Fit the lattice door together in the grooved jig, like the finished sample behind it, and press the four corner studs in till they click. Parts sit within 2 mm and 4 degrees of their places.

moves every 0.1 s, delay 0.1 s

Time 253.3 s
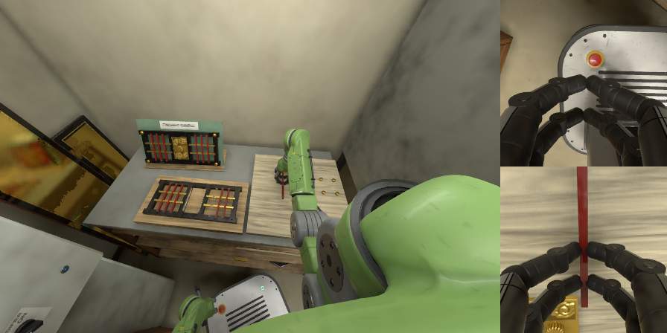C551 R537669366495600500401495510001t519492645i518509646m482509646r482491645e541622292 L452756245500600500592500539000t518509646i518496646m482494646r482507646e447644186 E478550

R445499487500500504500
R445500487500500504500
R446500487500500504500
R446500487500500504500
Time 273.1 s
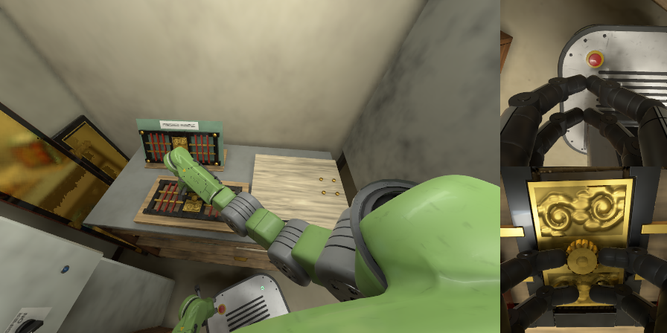C551 R436678349501600498400501510025t518479631i518520631m482512628r482488628e495617300 L452756245500600500592500539000t518509646i518496646m482494646r482507646e448644186 E478550

hold
R501501500t500503498i500495498
R501500500501500501500t500501500i500498500
R501494500t500499500i500501500
R501488500t500499500m500502500r500498500
R503486500t500498500i500502500m500503500r500497500
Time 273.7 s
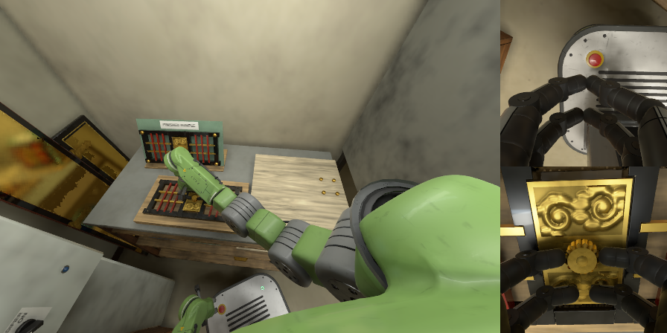C551 R436677349500600499400500510027t518478631i518521631m482512628r482488628e496618300 L452756245500600500592500539000t518509646i518496646m482494646r482507646e448644186 E478550

R507489500t500501500i500499500m500501500r500499500e504494500 Le500501500
R519490500t500498500i500503500m500507501r500493501
R531490501t500501500i500501500
R544492502i500500499m500506502r500494502
